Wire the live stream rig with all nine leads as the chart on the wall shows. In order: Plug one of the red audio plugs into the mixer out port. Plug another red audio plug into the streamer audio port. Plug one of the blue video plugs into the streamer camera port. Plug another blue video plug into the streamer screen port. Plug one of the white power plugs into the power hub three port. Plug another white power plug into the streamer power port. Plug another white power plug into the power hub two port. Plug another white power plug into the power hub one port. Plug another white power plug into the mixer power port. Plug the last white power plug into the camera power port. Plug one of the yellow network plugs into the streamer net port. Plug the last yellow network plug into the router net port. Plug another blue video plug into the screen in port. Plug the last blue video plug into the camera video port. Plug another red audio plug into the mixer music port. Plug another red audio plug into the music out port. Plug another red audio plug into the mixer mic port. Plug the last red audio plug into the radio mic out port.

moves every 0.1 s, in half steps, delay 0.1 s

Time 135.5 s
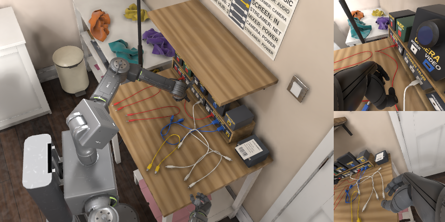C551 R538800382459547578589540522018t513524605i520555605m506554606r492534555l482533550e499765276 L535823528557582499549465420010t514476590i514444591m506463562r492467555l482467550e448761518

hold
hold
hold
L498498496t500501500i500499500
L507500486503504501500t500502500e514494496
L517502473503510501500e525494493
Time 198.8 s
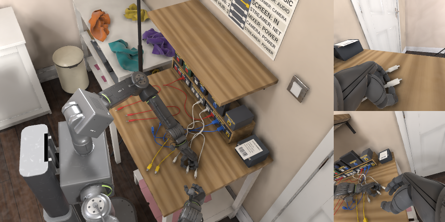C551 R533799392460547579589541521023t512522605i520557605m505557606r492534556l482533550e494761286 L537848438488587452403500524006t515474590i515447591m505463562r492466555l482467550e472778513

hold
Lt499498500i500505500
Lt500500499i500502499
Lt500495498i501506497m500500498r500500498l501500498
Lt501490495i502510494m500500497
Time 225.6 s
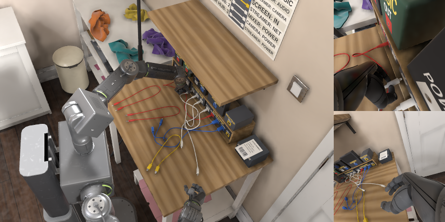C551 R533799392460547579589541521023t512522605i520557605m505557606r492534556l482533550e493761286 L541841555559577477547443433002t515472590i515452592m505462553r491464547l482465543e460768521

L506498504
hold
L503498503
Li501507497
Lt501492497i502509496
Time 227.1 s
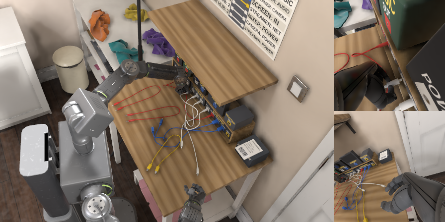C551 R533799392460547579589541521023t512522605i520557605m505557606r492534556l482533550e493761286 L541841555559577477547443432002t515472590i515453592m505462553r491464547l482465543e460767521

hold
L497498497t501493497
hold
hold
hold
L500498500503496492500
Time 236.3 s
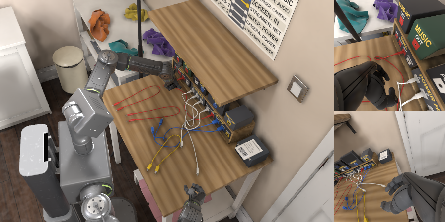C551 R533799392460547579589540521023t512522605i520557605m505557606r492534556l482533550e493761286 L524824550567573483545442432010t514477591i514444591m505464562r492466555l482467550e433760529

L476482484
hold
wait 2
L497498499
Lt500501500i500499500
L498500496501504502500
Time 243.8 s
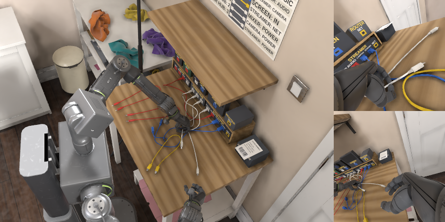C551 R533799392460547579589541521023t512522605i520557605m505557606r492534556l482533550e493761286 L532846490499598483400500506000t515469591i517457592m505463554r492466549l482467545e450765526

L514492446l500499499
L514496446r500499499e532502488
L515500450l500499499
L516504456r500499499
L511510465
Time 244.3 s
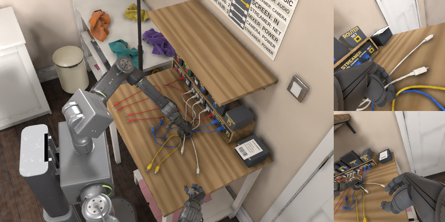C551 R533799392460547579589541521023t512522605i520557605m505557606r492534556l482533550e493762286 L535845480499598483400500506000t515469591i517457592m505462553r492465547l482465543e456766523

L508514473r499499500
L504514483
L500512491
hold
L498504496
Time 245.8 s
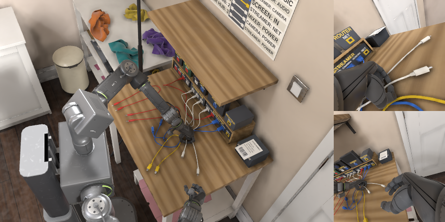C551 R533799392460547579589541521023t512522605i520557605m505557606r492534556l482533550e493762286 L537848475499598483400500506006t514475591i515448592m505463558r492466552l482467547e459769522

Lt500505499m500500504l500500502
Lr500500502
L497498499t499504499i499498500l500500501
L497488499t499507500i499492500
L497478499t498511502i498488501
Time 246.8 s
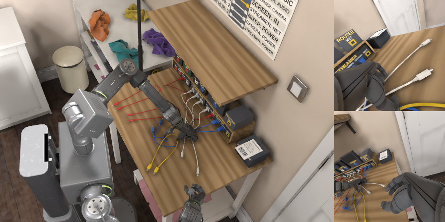C551 R533799392460547579589541521023t512522605i520557605m505557606r492534556l482533550e493762286 L537844475499598483400500506033t512492592i513429592m505463563r492466556l482467550e458767523

L499474498
L497474499
L497476499
L498484501
hold
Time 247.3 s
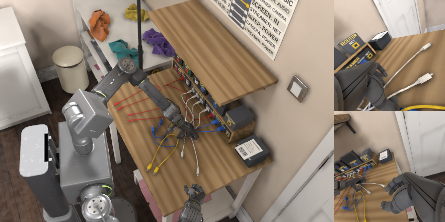C551 R533799392460547579589541521023t512522605i520557605m505557606r492534556l482533550e493762286 L537840475499598483400500506033t512492592i513429592m505463563r492466556l482467550e457765523

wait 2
L497498499
hold
L497498497498500501500t500497498i500503499
L495492489494502501500t501491498i501509499
L490486476485504500500t501488498i501512499
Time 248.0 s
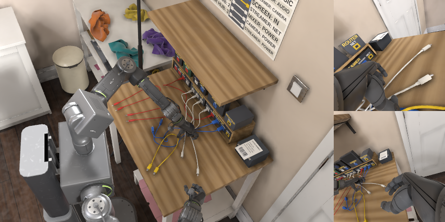C551 R533799392460547579589541521023t512522605i520557605m505557606r492534556l482533550e493762286 L537839475499598482400500506029t513489591i513433592m505463563r492466556l482467550e457765523

L481474452470508502500t501489500i501511500
L474468431456510504500t500499499i500501499m500500499r500500499e496492502
L471474423452510505500t500505500i500501500m500500499r500501500e502492499
L473490429454510505500t500502500i500502500m499500500
L482516449467508504500t501499500m500500501
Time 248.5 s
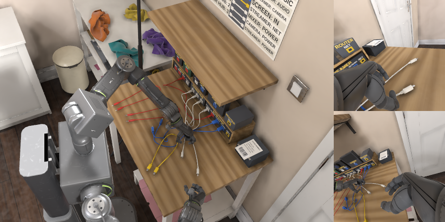C551 R533799392460547579589541521023t512522605i520557605m505557606r492534556l482533550e493761286 L532834463495591458401500512019t513484590i514441591m505463562r492467556l482467550e456764524

L489538470479504502500t501496500
L494542485t501495500r500499500
L495536493t500498500i500503499m500500499r500499499
L497522497i500499500m500500499r500499500
Li500501500
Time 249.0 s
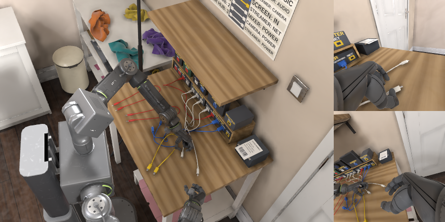C551 R533799392460547579589541521023t512522605i520557605m505557606r492534556l482533550e493761286 L531841458493587451401500514013t514479590i514444591m505463562r492466555l482467550e458767522

Lt500499500i500499500
hold
Lm500500501
hold
L497500499
L497506499
L497512499
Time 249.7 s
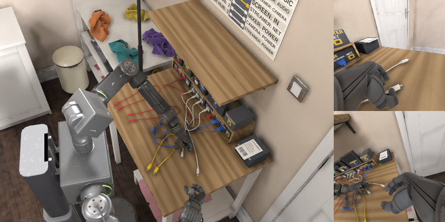C551 R533799392460547579589541521023t512522605i520557605m505557606r492534556l482533550e493761286 L531842458493587451401500514012t514478590i514443591m505463563r492466556l482467550e458768522

L497518497501500497500
L497524497
L497526497
L497526499
L497522499
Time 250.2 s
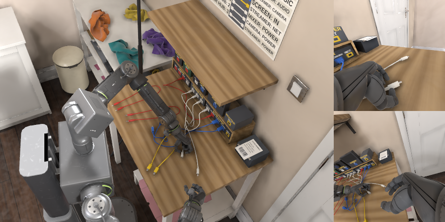C551 R533799392460547579589541521023t512522605i520557605m505557606r492534556l482533550e493761286 L531846458494587451401500514012t514478590i514443591m505463563r492466556l482467550e459771522

L498516501
hold
hold
hold
hold
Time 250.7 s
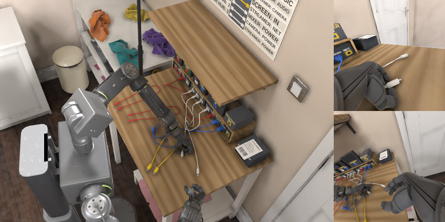C551 R533799392460547579589540521023t512522605i520557605m505557606r492534556l482533550e493761286 L531848458494587451401501514012t515478590i514443591m505463563r492466556l482467550e459772521

Li500500501
Lt499500501
L497500499
Lt500496501i500504501
Lt500495500i500505500
Li501505500
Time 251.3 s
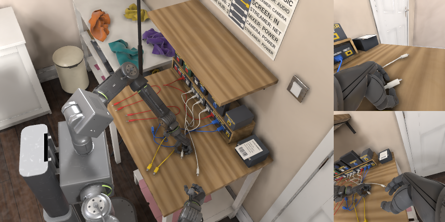C551 R533799392460547579589541521023t512522605i520557605m505557606r492534556l482533550e494761286 L531848458494587451401501514010t515477591i515445592m505463563r492466556l482467550e459772521

Li501505500
Li500505500
Lt499498500i500505500
Lt499502500i500501500
Lt500497498i501504497m500500498r500500499l500500499
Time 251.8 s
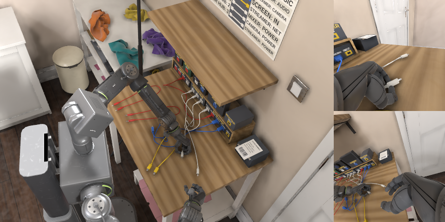C551 R533799392460547579589540521023t512522605i520557605m505557606r492534556l482533550e493761286 L531848458494587451401501514003t515473591i515452592m505463563r492466556l482467550e459772521

Lt501493496i502508495m500500497r500500497l501500498
Lt501490496i502510495
Lt500494498i501506498m500500497l501499498
Lt500496499i500504499m500500497r500500498l501500498
Li500505498r500500498l500500498
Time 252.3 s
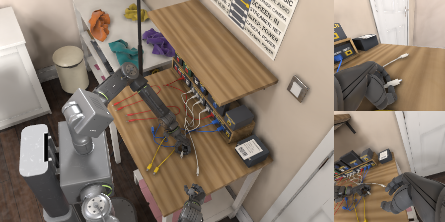C551 R533799392460547579589541521023t512522605i520557605m505557606r492534556l482533550e493761286 L531848458494587451401501514002t515473590i517453591m505463559r492466553l483467548e459772521

Lt500495499m500500497r500500498l500500498
Lr500500498l500500498
hold
Lm500500498r500500498l500499498
L500498500
L500496500
L499488498t500495498m500499499r500499499l500499499
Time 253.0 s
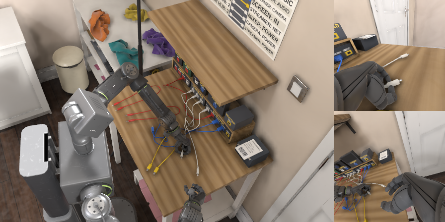C551 R533799392460547579589541521023t512522605i520557605m505557606r492534556l482533550e493761286 L531848458494587451401501514002t515473590i516453592m505463554r492466549l482466544e459771521

L497474499
L497454499
L496430502500498500500
L498418510500494500500r499499499e478458514
L495422524501486502500
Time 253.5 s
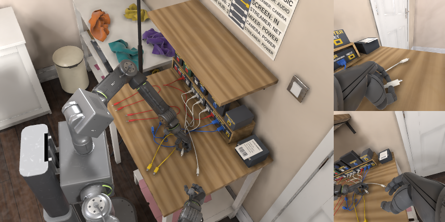C551 R533799392460547579589541521023t512522605i520557605m505557606r492534556l482533550e493761286 L531839459494587451401501512003t514473590i516453592m505462553r492465548l482465543e457767523

L493438538501476502500t501493497i500507496
L492460556502466504500t501492497i501508496m500500499
L491478569502458504500t501491496i501509495
L490492578502452506500t501494497i501506497
L489498581502450506500t501495498i501505498
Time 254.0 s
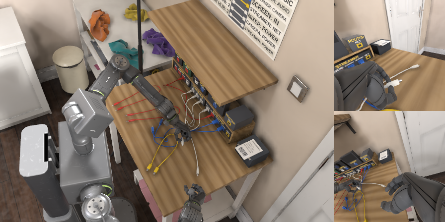C551 R533799392460547579589540521023t512522605i520557605m505557606r492534556l482533550e493761286 L530831469503587452400498490002t514473590i515453592m505462552r491464547l482465543e447765527

L490498583502450506500
L489498581502450506500
L490498583502450506500i501506497
L489500581502450506500t501493497i502507496
L489498581502450504500t500494498i501506497
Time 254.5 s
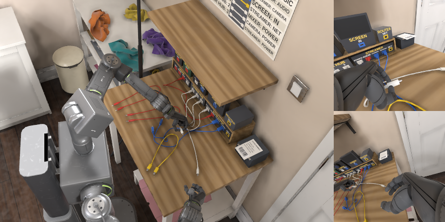C551 R533799392460547579589541521023t512522605i520557605m505557606r492534556l482533550e493761286 L529831486515588456409494458002t515473590i516453592m505462552r491464547l482465543e437766529

L489500581502450506500t500493497i501507496
L491498580500450504500t501492497i501508495
L489498581501448506500t501491496i502509494
L489498581500448504500t502490495e490490502
L489498581500450504500t501491496e494490501
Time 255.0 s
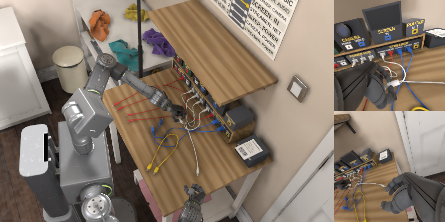C551 R533799392460547579589541521023t512522605i520557605m505557606r492534556l482533550e493761286 L527831502526589463429491430002t514472590i517453592m505462552r491464547l482465543e433766529

L491498580500450504500t501490495i500509494e494494501
L490498578498450505500t501489495i500510494
L491500580498450505500t502489495
L489498581498450505500t502490495i501509494
L489500581498448505500t502489494i499510493
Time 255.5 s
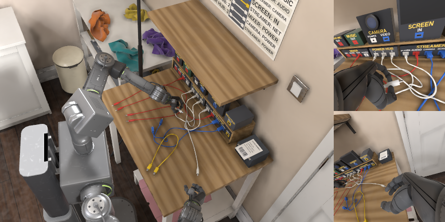C551 R533799392460547579589541521023t512522605i520557605m505557606r492534556l482533550e493761286 L526831518534590471457488411002t514472590i520454592m505462552r491464547l482465543e431765529

L490498578498448505500
L490498578498448505500
L490498578498450505500i501510494
L490498578497450503500
L490498578497450503500
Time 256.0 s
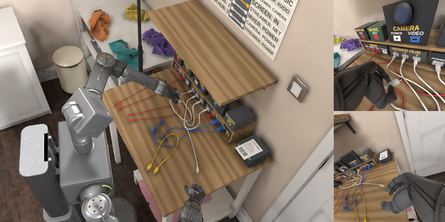C551 R533799392460547579589541521023t512522605i520557605m505557606r492534556l482533550e493761286 L525831534539590482490485402002t515472590i516454591m505462552r491464547l482465543e433766529

L491498580497450503500t502490496i502509495
L491498580496448502500t502492497i502508496e527498497
L490498578496448502500t502490496i501509495e529496496
L490498578496448502500t501489494i499510493
L490498578496450502500
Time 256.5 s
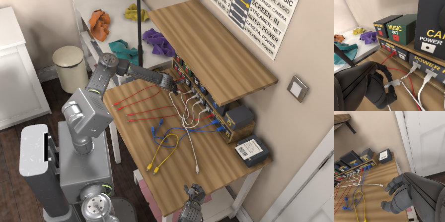C551 R533799392460547579589540521023t512522605i520557605m505557606r492534556l482533550e493761286 L523831550542591493524482405002t515472590i519454592m505462552r491464547l482465543e438765529

L494500577496452502500t502489494
L500506570496458502500i500510494
L509514561496466502500
L523526549498476501500
L533534540
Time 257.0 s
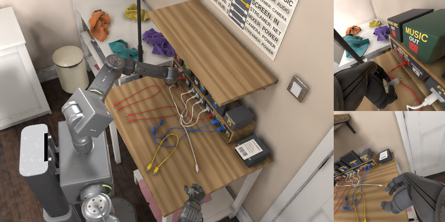C551 R533799392460547579589540521023t512522605i520557605m505557606r492534556l482533550e493761286 L524833564541591501549479415002t516472590i515454592m505462552r491464547l482465543e446767527

L540540531
L539538524
L531532517502498499500
L522522510
hold
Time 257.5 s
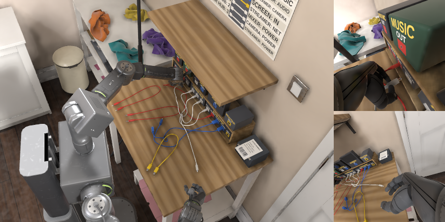C551 R533799392460547579589541521023t512522605i520557605m505557606r492534556l482533550e493761286 L531840569541591503552479417002t516472590i516454592m505462552r491464547l482465543e457772522

Lt500492497i501507496
Lt500496499i501504498r500499499
L500498500
hold
Lt500495498i501505497
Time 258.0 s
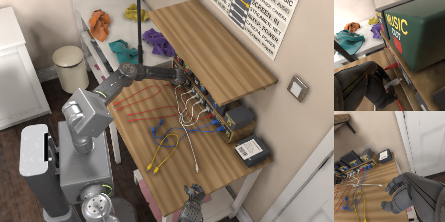C551 R533799392460547579589540521023t512522605i520557605m505557606r492534556l482533550e493761286 L532841570541591503552480417002t516473590i516453592m505462552r491464547l482465543e459773522

hold
hold
hold
hold
hold
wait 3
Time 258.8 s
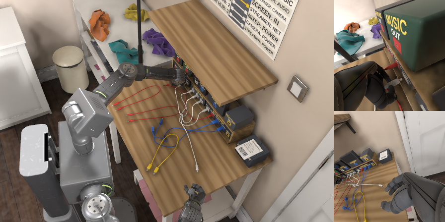C551 R533799392460547579589541521023t512522605i520557605m505557606r492534556l482533550e493761286 L532841570541591503552480417002t515472590i516453592m505462552r491464547l482465543e459773522

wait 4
L502498499504506494500i501506497
L505496502506510489500t500494498
L505496502i501506496
L505496502504508494500
L505498502501504497500
